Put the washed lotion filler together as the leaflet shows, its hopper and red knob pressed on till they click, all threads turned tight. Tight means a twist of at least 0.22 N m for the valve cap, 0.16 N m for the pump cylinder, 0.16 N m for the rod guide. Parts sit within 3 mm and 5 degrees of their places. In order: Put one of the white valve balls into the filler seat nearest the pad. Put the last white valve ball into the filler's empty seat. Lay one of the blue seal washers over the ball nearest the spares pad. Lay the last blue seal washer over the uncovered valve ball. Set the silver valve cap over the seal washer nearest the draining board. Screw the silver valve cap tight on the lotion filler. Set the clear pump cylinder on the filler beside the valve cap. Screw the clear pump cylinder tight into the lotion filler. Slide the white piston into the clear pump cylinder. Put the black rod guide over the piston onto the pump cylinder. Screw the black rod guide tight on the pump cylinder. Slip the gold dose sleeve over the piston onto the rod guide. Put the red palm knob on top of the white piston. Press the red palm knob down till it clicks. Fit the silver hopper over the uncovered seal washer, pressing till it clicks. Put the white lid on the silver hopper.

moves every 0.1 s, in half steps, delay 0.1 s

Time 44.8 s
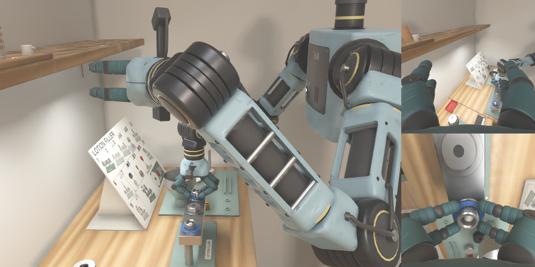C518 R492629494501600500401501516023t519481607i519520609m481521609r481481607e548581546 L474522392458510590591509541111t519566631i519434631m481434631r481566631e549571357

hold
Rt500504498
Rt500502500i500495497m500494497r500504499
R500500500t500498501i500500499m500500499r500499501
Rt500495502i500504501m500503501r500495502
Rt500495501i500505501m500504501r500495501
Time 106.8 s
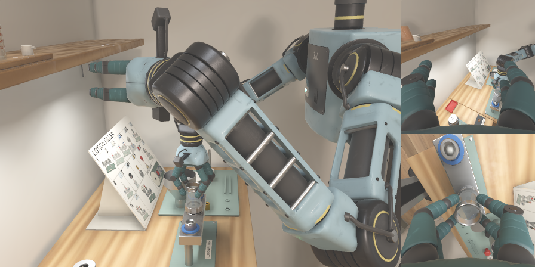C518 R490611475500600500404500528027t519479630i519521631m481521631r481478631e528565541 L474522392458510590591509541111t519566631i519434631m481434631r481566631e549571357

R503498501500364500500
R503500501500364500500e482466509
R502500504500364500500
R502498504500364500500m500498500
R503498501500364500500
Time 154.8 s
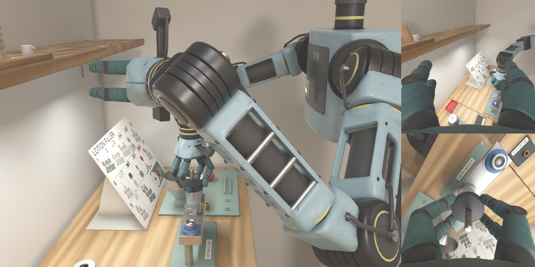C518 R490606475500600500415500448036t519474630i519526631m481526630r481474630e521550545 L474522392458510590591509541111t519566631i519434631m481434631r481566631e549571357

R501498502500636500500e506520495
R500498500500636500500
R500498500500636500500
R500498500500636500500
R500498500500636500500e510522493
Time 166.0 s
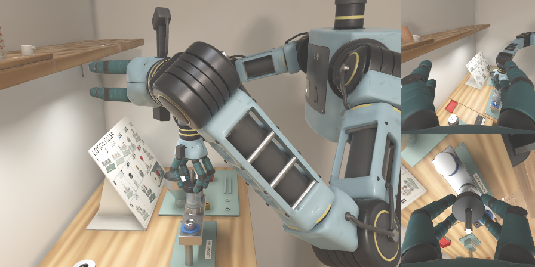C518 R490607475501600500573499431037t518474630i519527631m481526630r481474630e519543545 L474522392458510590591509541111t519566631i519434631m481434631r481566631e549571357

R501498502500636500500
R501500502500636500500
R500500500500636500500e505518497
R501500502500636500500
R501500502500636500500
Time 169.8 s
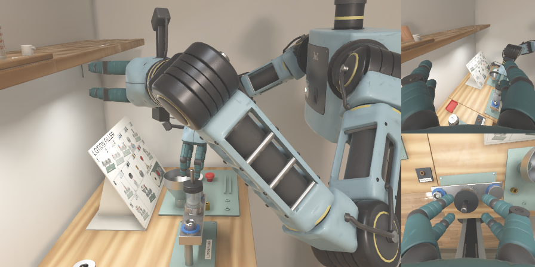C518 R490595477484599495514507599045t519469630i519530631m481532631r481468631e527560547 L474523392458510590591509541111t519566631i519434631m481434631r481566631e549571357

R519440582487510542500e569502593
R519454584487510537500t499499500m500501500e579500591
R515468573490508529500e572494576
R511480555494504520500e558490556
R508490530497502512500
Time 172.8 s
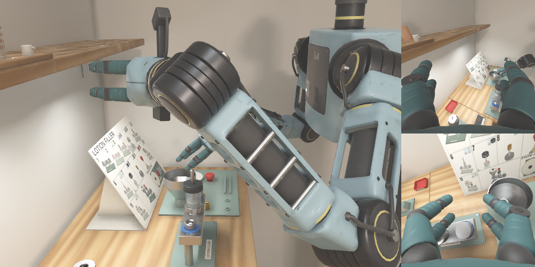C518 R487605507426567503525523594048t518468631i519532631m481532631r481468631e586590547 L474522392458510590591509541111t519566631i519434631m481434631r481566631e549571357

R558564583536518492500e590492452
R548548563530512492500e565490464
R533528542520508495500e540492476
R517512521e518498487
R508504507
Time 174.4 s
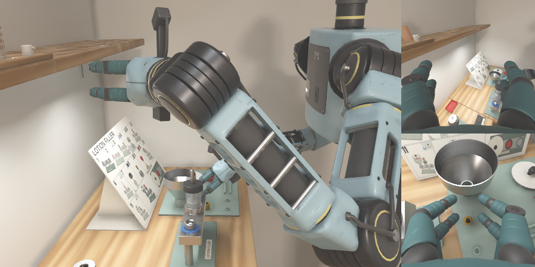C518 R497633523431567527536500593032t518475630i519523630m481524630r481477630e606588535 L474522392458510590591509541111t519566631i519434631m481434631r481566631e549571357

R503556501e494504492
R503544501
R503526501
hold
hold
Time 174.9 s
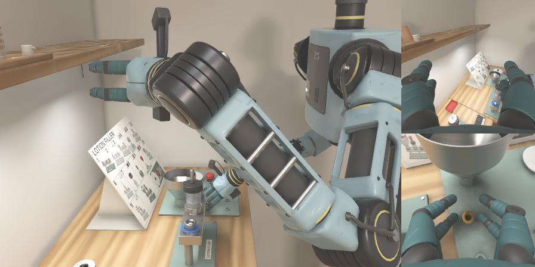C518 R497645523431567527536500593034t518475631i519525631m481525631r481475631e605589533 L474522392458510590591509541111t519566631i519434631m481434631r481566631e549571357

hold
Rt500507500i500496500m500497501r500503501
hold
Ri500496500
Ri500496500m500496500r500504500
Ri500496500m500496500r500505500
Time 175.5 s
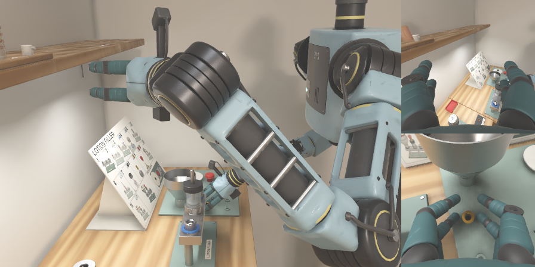C518 R497646523431567527536500593025t518481631i519522631m481523632r481477632e605589533 L474522392458510590591509541111t519566631i519434631m481434631r481566631e549571357

Rm500496500
Rm500496500r500505500
Rm500495499r500505499
Rm500495499r500505499
Rm500495499r500506498
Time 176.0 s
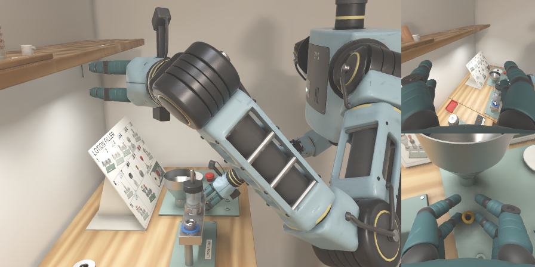C518 R497646523431567527536500593021t518481631i519518631m481518632r481483632e605589533 L474522392458510590591509541111t519566631i519434631m481434631r481566631e549571357

R503500501
hold
hold
R501474502500498500500r500505499
R501446502500494500500
R501412502500488500500e509486542
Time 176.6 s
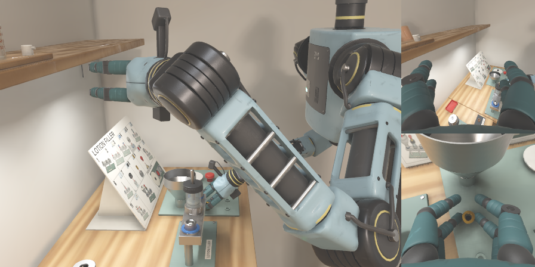C518 R497646523431567527536500593021t518481631i519518631m481517632r481483631e605589533 L474522392458510590591509541111t519566631i519434631m481434631r481566631e549571357

R503390501498480501500e506480559
R500376496498476501500e498480565
R496372487500474500500e486484558
R480378472500472500500e460500542
R463388456500472500500e433514521
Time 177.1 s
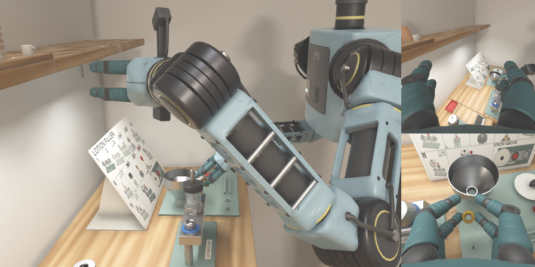C518 R497620522428568516522500598021t518481631i519518631m481518632r481483632e606585545 L474522392458510590591509541111t519566631i519434631m481434631r481566631e549571357

R450402438500474500500e411526499
R450410424500474500500e399530480
R461420410498474501500e403528465
R477426398498474501500e409522455
R495432389499474503500e420516450
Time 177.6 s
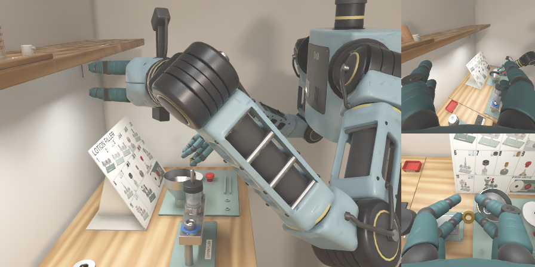C518 R487598507427568501501500600021t518481631i519518631m481518632r481483632e587591544 L474523392458510590591509541111t519566631i519434631m481434631r481566631e549571357

R508436387499472503500
R517440392498472501500
R519446402498472501500
R514476424498476501500
R505506451500480500500
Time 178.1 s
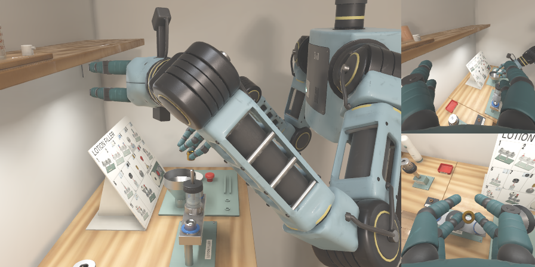C518 R488584481428567485480500598021t518481631i519518631m481518632r481483632e571593532 L474522392458510590591509541111t519566631i519434631m481434631r481566631e549571357

R500518478499488498500
R502510495
hold
hold
hold
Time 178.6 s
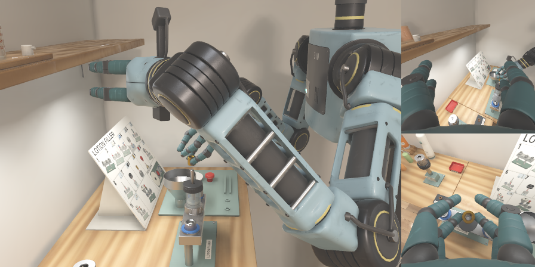C518 R488585474430568479471500596021t518481631i519518631m481518632r481483632e570593530 L474522392458510590591509541111t519566631i519434631m481434631r481566631e549571357

R502512499
R502524499499500503500e511500514
R504530498e515498517
R503530501
R504534503
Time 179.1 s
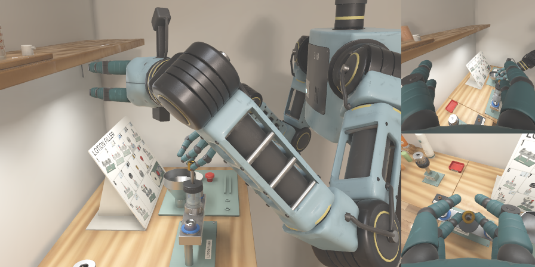C518 R488589474429567478471500596021t518481631i519518631m481518632r481483632e572593532 L474522392458510590591509541111t519566631i519434631m481434631r481566631e549571357

R504542503
R503542501
R503538501
R502524504
hold
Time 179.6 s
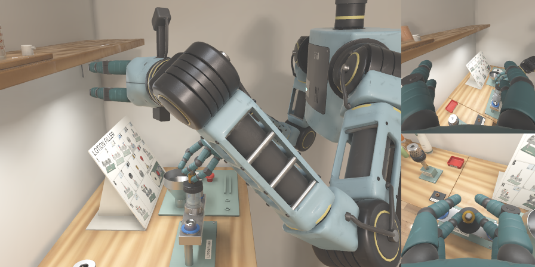C518 R488598474429567478471500596021t518481631i519518631m481518632r481483632e576593534 L474522392458510590591509541111t519566631i519434631m481434631r481566631e549571357

hold
R503500501
hold
Rm500497499r500504499
Rm500499500r500501500
R501498502t500499500i500501500m500501500r500499500
Rt500496500i500504500m500503500r500497500
Rt500494500i500506500m500505500r500495500
Rt500485500i500515500m500517499r500482499
Rt500488500m500514499r500485499
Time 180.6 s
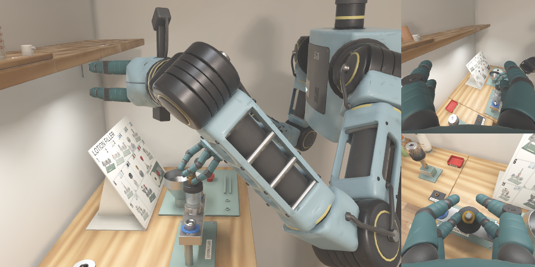C518 R488599474429567478471500596025t518479631i519520631m481520632r481481632e577593535 L474522392458510590591509541111t519566631i519434631m481434631r481566631e549571357

hold
hold
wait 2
R504498503
R504494503
R504476503500502500500
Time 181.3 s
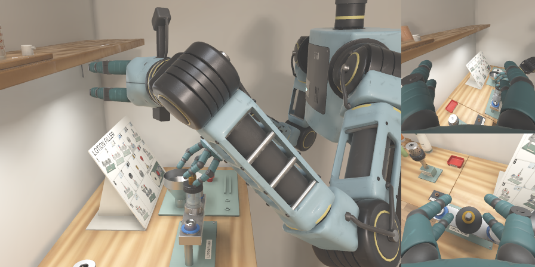C518 R488599474429567478471500596052t518466631i519534631m481534631r481466631e577593535 L474522392458510590591509541111t519566631i519434631m481434631r481566631e549571357

R503452505500506500500
R504426518500514500500e468502475
R503416534500520500500
R491440564501526502500
R479480590501530502500
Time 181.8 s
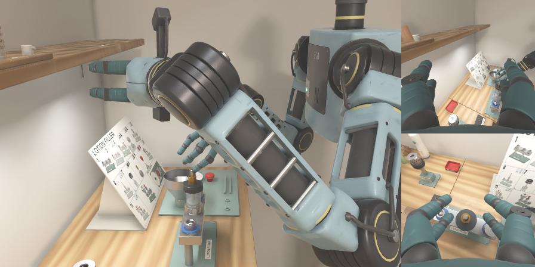C518 R488587477428567483478500598052t518466631i519534631m481534631r481466631e573594531 L474523392458510590591509541111t519566631i519434631m481434631r481566631e549571357

R477520609501530502500
R482542615500526500500e544492554
R491552615500520500500e555488564
R500554615501518502500e562484563
R509552616501518502500e570480557
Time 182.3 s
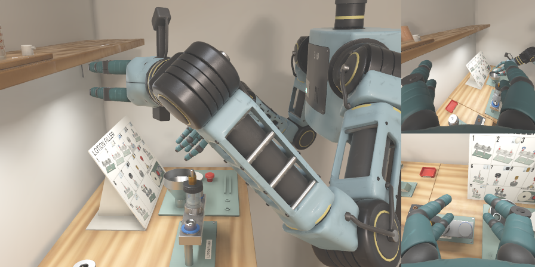C518 R484590500426567498498501600052t518466631i519534631m481534631r481466631e579592539 L474522392458510590591509541111t519566631i519434631m481434631r481566631e549571357

R517550614503518501500e574474553
R528550613503518501500e579466548
R536550611503518501500e583462542
R547550606500518500500e587458533
R554550603500518500500e586456523
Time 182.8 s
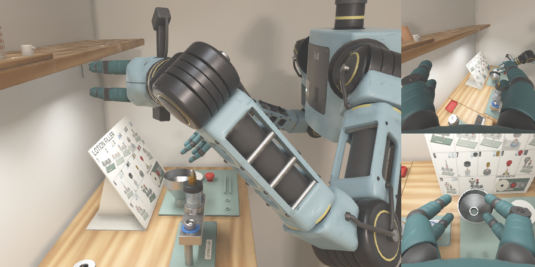C518 R488602526426566508511500599052t518466631i519534631m481534631r481466631e597586551 L474522392458510590591509541111t519566631i519434631m481434631r481566631e549571357

R550552603500518500500e576458514
R538554606503520501500e557466508
R525556608503520501500e538476504
R518558611503520501500e523484502
R516558612502520499500e514490502
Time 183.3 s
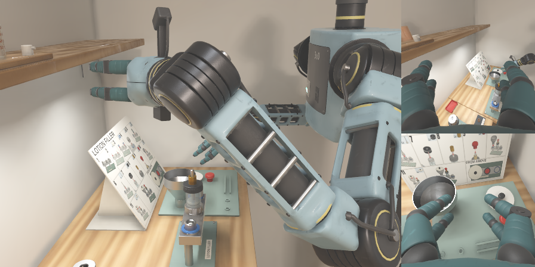C518 R497614550427566519525500597052t518466631i519534631m481534631r481466631e612577556 L474522392458510590591509541111t519566631i519434631m481434631r481566631e549571357

R516558610502520499500e505496502
R515556604500520500500e499502498
R514556593501520502500e494508496
R510554566501516502500e489516487
R507552537500512500500e488522479
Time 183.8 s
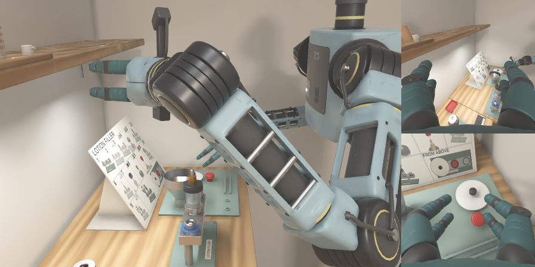C518 R501627574431566530539500592052t518466631i519534631m481534631r481466631e614575556 L474522392458510590591509541111t519566631i519434631m481434631r481566631e549571357

R504534513e490518480
Re495510489
hold
R502500499
hold
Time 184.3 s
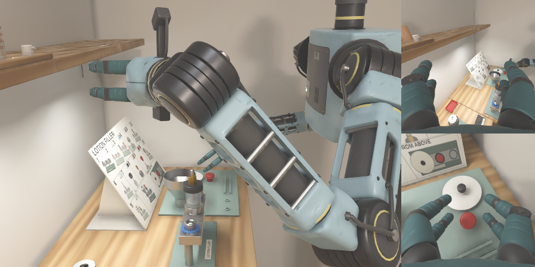C518 R501634579432566533544500590052t518466631i519534631m481534631r481466631e612578554 L474522392458510590591509541111t519566631i519434631m481434631r481566631e549571357

hold
hold
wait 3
R502518499500502500500
R502538499
R502546499
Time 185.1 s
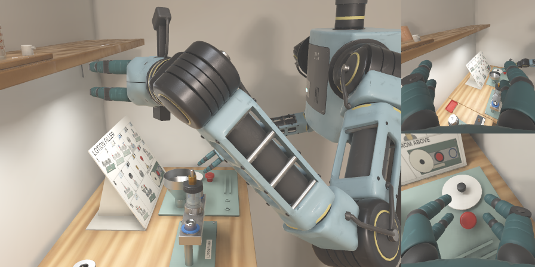C518 R501636579432566534545500590052t518466631i519534631m481534631r481466631e612579553 L474522392458510590591509541111t519566631i519434631m481434631r481566631e549571357

R503542501e489512486
R504528498e494506492
R502512499501500502500e496502497
R503502501
hold
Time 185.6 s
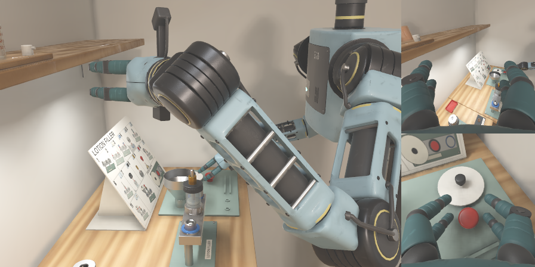C518 R501643579432565534545500589052t518466631i519534631m481534631r481466631e610581550 L474522392458510590591509541111t519566631i519434631m481434631r481566631e549571357

hold
Rt500508500i500493500m500493500r500507500
Rm500496502r500504502
Ri500493500m500495501r500505501
Rm500494501r500506501
Rm500493500r500507500
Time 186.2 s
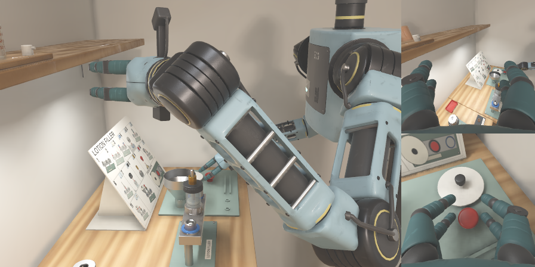C518 R501643579432565534545500589039t518473631i519528631m481530632r481470632e610581550 L474522392458510590591509541111t519566631i519434631m481434631r481566631e549571357

Rm500493500r500507500
Rm500493499r500507499
Rm500492499r500508499
hold
hold
R501476497500498500500r500508498
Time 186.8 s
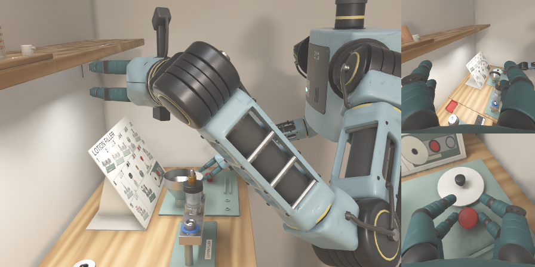C518 R501643579432565534545500589036t518474631i519526631m481524633r481476633e610581550 L474522392458510590591509541111t519566631i519434631m481434631r481566631e549571357

R501452488500496500500
R498438459500492500500
R493436426500488500500e515490504
R490436401500484500500
R488436392500482500500
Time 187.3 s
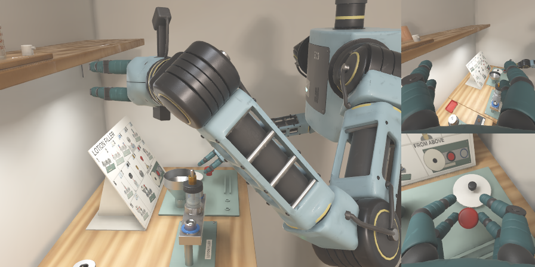C518 R500632570431565530540500592036t518474631i519526631m481524633r481476633e613579551 L474522392458510590591509541111t519566631i519434631m481434631r481566631e549571357

R486436389500482500500
R488434388498482501500e492510488
R488434388498482501500e485514492
R488436388498482501500e477518489
R482436389500482500500e464526484
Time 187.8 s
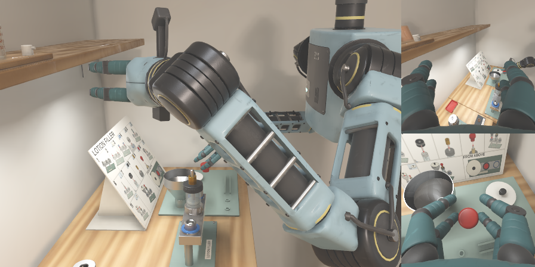C518 R497617544427566521527499596036t518474631i519526631m481524633r481476633e612581549 L474522392458510590591509541111t519566631i519434631m481434631r481566631e549571357

R474436391500482500500e449532478
R467438391498482501500e433538472
R461440392498484501500e423540464
R467442391498484501500e418538455
R473440389500484500500e420532450
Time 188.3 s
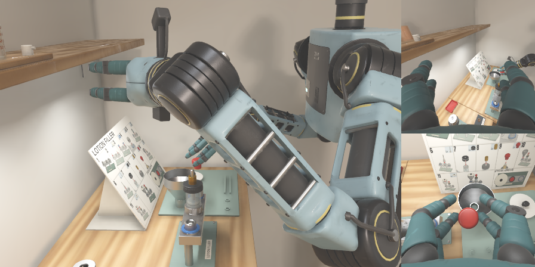C518 R490603519425566511515499599036t518474631i519526631m481524633r481476633e600588543 L474522392458510590591509541111t519566631i519434631m481434631r481566631e549571357

R485440387498482501500e427526444
R494436387498482501500e429520441
R504434389498482501500e435514438
R510432393498482501500e436508436
R510434397497480499500e439502434
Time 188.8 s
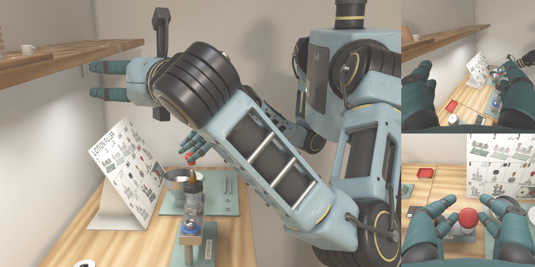C518 R487589493424565502502499600036t518474631i519526631m481524633r481476633e583594530 L474522392458510590591509541111t519566631i519434631m481434631r481566631e549571357

R510442406500480500500e443498437
R505472429500484500500e465496459
R502502454498488501500
R500514478497492499500
hold
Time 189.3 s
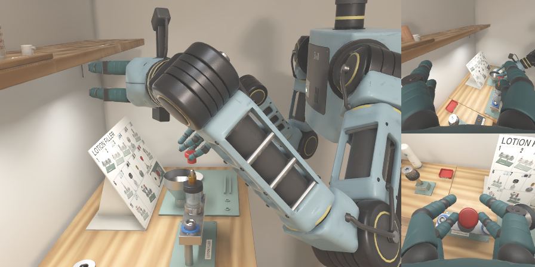C518 R488582475425566492490499599036t518474631i519526631m481524633r481476633e573594519 L474523391458510590591509541111t519566631i519434631m481434631r481566631e549571357

hold
hold
hold
R504516503501498502500
R504530503
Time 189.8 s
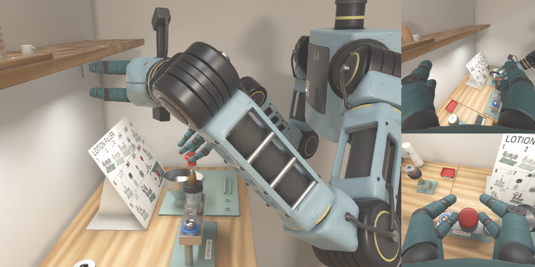C518 R488583474425566491488500599036t518474631i519526631m481524633r481476633e574594519 L474523392458510590591509541111t519566631i519434631m481434631r481566631e549571357

R504536505
R504532503498500501500
R504520503
hold
hold
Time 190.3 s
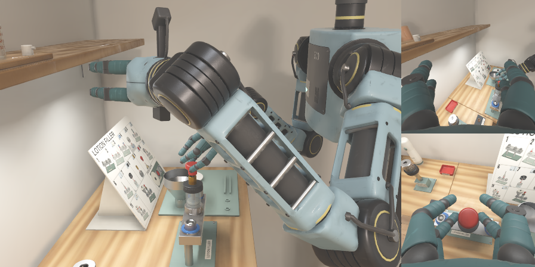C518 R488589474425565490488500599036t518474631i519526631m481524633r481476633e578595522 L474522392458510590591509541111t519566631i519434631m481434631r481566631e549571357

hold
R501502502
hold
Rm500494499r500506499
R501500502m500498500r500502500
Rt500499500i500501500m500501500r500499500
Rt500496500i500504500m500503500r500497500
Rt500494500i500506500m500505499r500495499
Rt500496500i500504500m500509499r500491499
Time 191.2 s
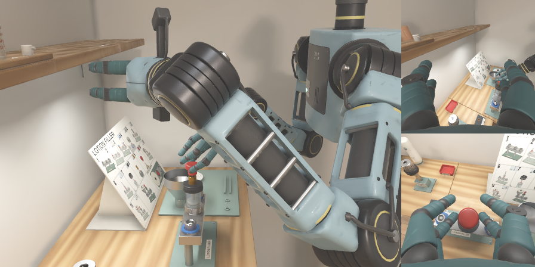C518 R488590474425565490488500599040t518472631i519528631m481527633r481474633e578595522 L474523392458510590591509541111t519566631i519434631m481434631r481566631e549571357

R504498503m500505499r500494499
Rm500502499r500497499
Rm500499499r500500499
hold
R501494502r500501500
R501482502
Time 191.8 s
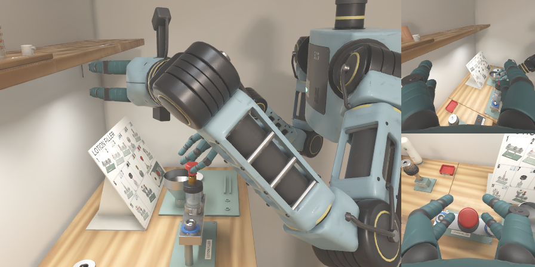C518 R488590474425565490488500599046t518469631i519531631m481531631r481468631e578595522 L474522392458510590591509541111t519566631i519434631m481434631r481566631e549571357

R502470504
R502466513
R501470524e482498504
R499482538
R496494546
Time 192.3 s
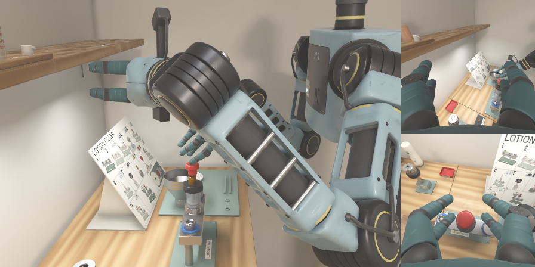C518 R488584477425565490487500599046t518469631i519531631m481531631r481469631e576595521 L474523392458510590591509541111t519566631i519434631m481434631r481566631e549571357

R498506537
R501512520
R503522505
R503532501
R503540501
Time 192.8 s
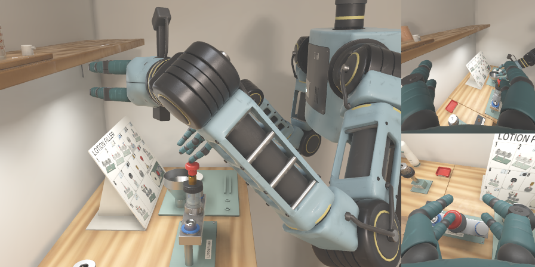C518 R487586482425565490487500599046t518469631i519531631m481531631r481469631e578595525 L474522392458510590591509541111t519566631i519434631m481434631r481566631e549571357

R502550504
R500550504
hold
R495502503502500499500
Rr500499503
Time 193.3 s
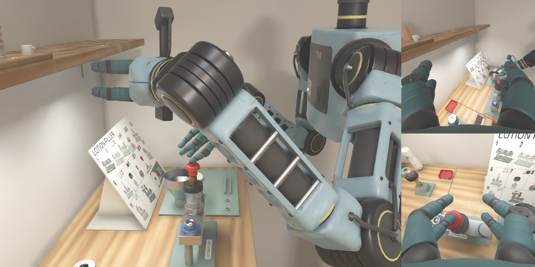C518 R487587482423563487488506599046t518469631i519531631m481531631r481469629e581594526 L475522392458510590591509541111t519566631i519434631m481434631r481566631e549571357

hold
Rr500498502
hold
R501502502
Rr500497501
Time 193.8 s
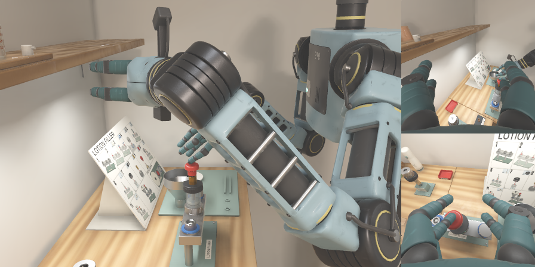C518 R487586482423563488488505599046t518469631i519531631m481531631r481470632e580595526 L474522392458510590591509541111t519566631i519434631m481434631r481566631e549571357

R501500502
R501492502t500491500i500509500m500509500r500487500
R501472502503498496500t500479500i500521500m500521500r500472499
R498452505506496490500t500469500i500532500m500531500r500465498
R496440515513492480500t500475499i500527499m500527499r500475498
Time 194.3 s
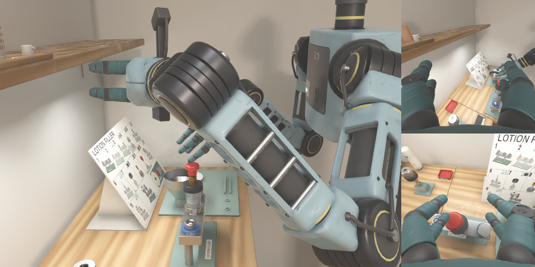C518 R487584482424564488488504599064t518459632i519539632m481539632r481458632e579595525 L474522392458510590591509541111t519566631i519434631m481434631r481566631e549571357

R495448531518488473500i500517499r500488499
R491474551522484467500e413478491
R487508570521482465500e435480513
R484538586518482464500m500501500e459486531
R483558593517482465500
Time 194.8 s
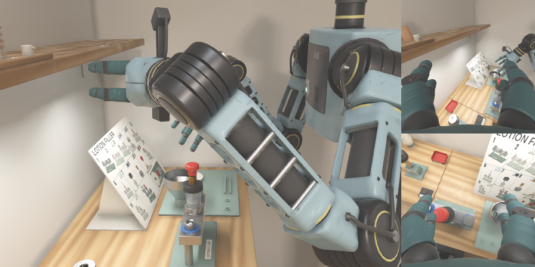C518 R484578492442581491476494597112t518434631i519566631m481566631r481434631e561591521 L474522392458510590591509541111t519566631i519434631m481434631r481566631e549571357

R482566595517482465500
R480568596517482465500
R480568596515482466500
R481568594513482467500
R481570594513480467500
